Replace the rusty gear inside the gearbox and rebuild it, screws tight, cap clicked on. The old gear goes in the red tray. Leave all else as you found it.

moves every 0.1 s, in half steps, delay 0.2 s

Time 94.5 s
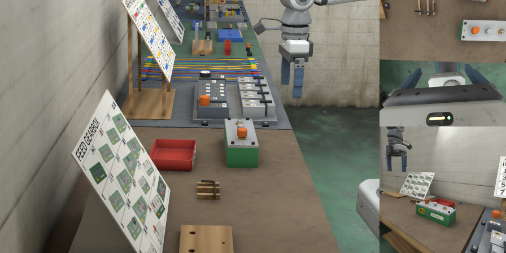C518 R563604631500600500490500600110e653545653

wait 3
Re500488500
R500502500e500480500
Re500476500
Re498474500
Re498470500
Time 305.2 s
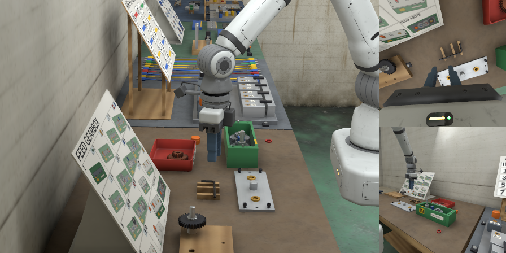C518 R513638595500600501526499597028e578524627

R473508394498484500500
R473508394500484502500
R473508398500486502500
R477508412498486500500
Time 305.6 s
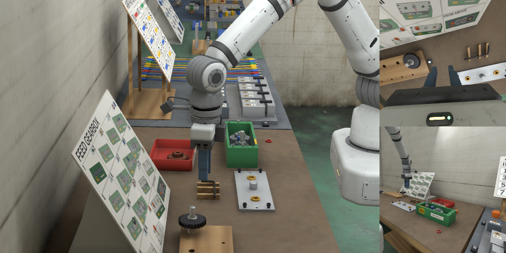C518 R507640572501600500515499599028e571534614

R481510430498486500500
R486510456498490500500
R494510476498494500500
R498506492
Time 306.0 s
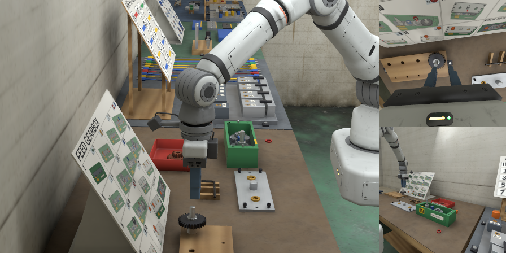C518 R502642554500600500504500600028e567543606

R500506498
hold
hold
hold
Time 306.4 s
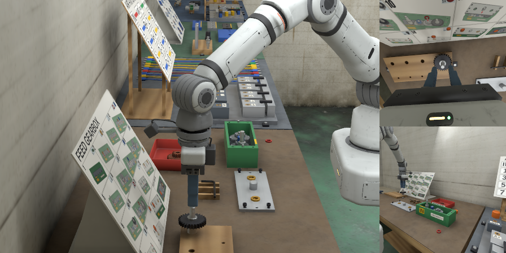C518 R501643552500600500503500600028e566544605

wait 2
R500504502
R500508502
R498516500
R498522500
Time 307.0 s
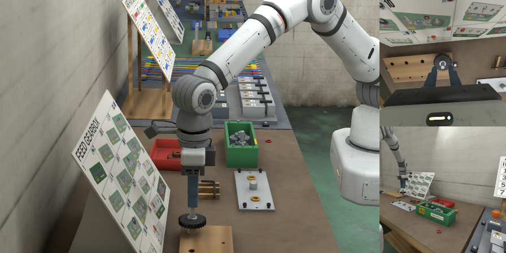C518 R501644553500600500503500600028e566545605

R500526500
R502524500
R502518500
R500510500
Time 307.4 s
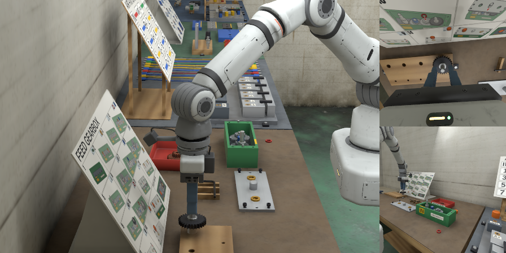C518 R501649553500600500503500600028e565547604

R500504500
hold
R500500500500500500472
hold
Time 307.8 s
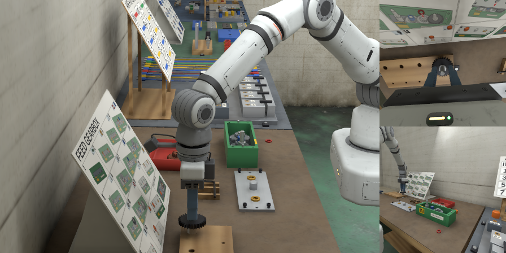C518 R501651553500600500503500600028e565547603

hold
hold
hold
hold
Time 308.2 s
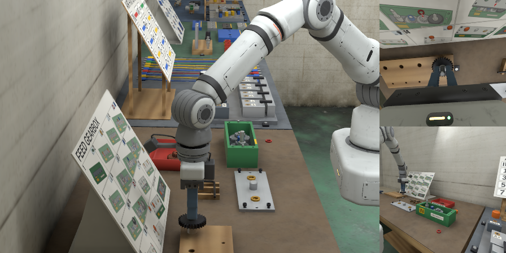C518 R501651553500600500503500600012e565548603

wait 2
R500490500
R500482500
R500474500
R502470502
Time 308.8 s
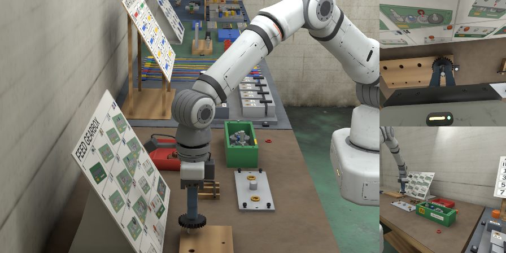C518 R501650553501600500503500600011e565547604

R502468506
R504470514
R510472536
R515474560
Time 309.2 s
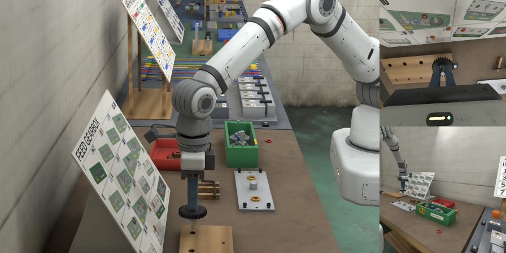C518 R501644553500600500503500600011e567543606

R521474584
R525476598
R527478604502500500500
R527478604
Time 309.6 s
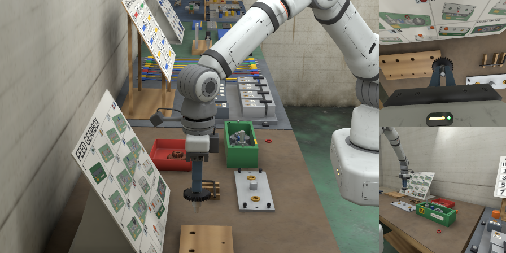C518 R505639568500600499503501600011e572533616

R527478604
R527478606
R527478606
R527478606
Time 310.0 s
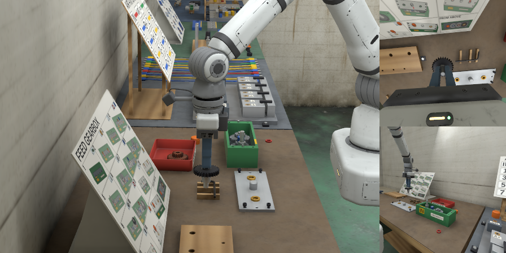C518 R511635591500600500503500600011e579523629

R527478606
R527478606
R527480606
R527480606500498500500
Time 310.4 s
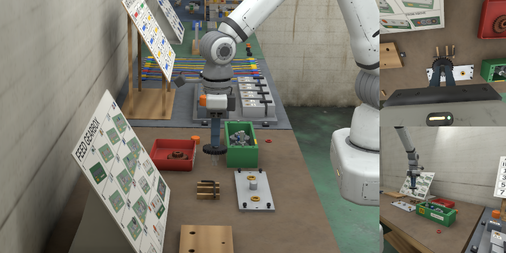C518 R517631614500600500503500600011e588516641

R525480606
R525482606502500500500
R527484606
R527486606
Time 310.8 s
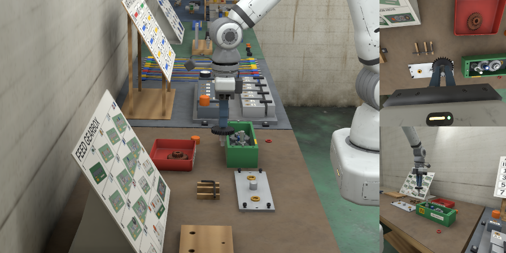C518 R523627637500600499502501600011e597511650

R527490606
R525494606
R525498606
R527500608
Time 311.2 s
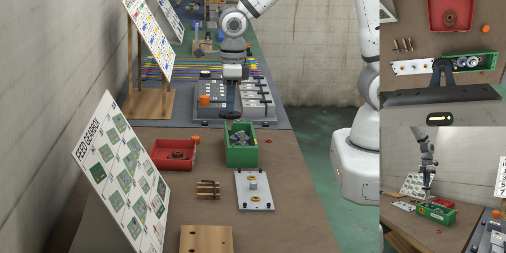C518 R529625660500600499502501600011e603510656

R527506608
R525512604
R521520590
R515528572
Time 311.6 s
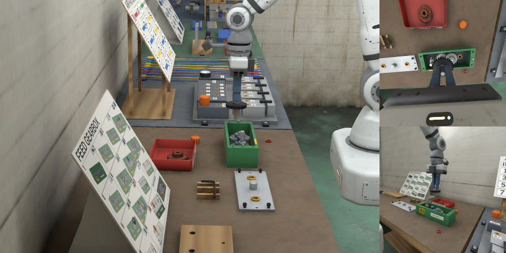C518 R535626683500600499502501600011e604510662

R510538546
R504546524
R500556510
R500558502
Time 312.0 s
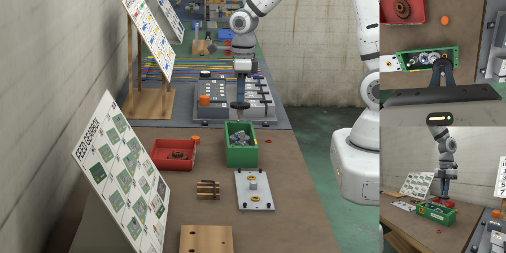C518 R538633696500600500502500600011e599512668

R500544500
R500522500
R500506500
R500500500
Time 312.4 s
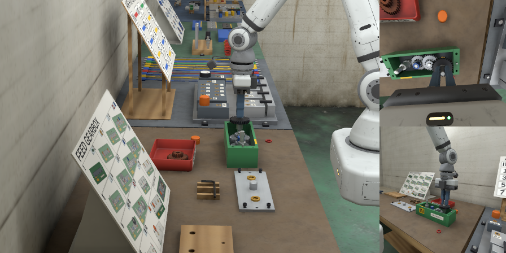C518 R538644697500600500502500600011e592515671

hold
hold
hold
R500500500500498500500
R500502500
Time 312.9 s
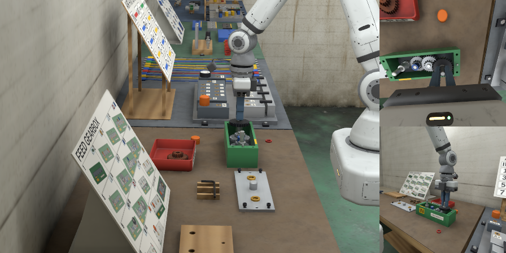C518 R538645697500600500502500600011e592515671

R502508500
R502510500
R500510500500498500500
R500508500
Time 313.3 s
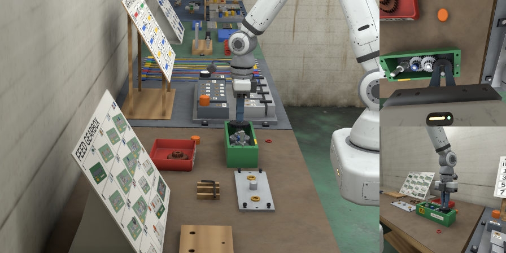C518 R538647697500600500501500600011e590515672

R500506500
R502504500
R500506500
R500508500
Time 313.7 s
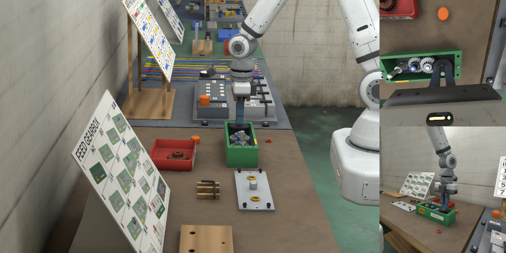C518 R538648697500600500500500600011e589516672

R500508500
R502506500
hold
hold
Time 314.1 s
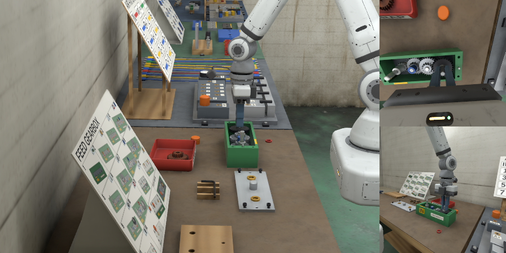C518 R538650697500600500500500600011e588517673

R500498500
hold
R500500500500500500511
hold
hold
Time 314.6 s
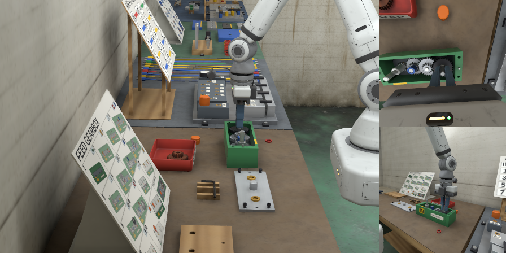C518 R538651697500600500500500600011e587517673

hold
hold
hold
hold
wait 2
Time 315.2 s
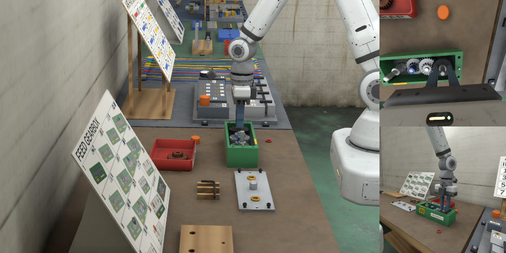C518 R538651697500600500500500600022e587517673

hold
R500486500
R500474500
R502466500
R502464500500500500511
R508468502
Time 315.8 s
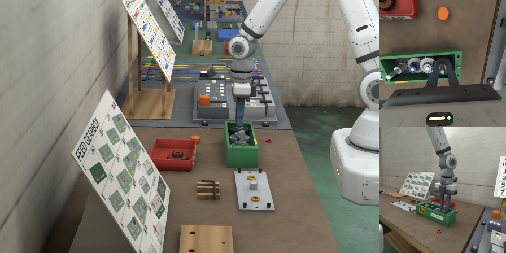C518 R538647697500600500500500600022e591515672

R520476506
R550488516
R576502525
R588522529
